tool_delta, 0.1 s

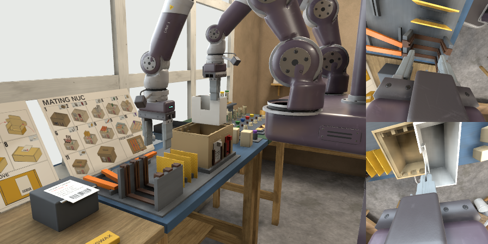R 118 134 1046, 0 100 0, 54 0 84, 2. L -75 229 775, 0 100 1, 85 1 -53, 56. Base. Camera 379, 0 21 98, 100 1 0

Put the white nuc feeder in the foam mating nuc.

R500501511500500499498 L500500500 B500500500
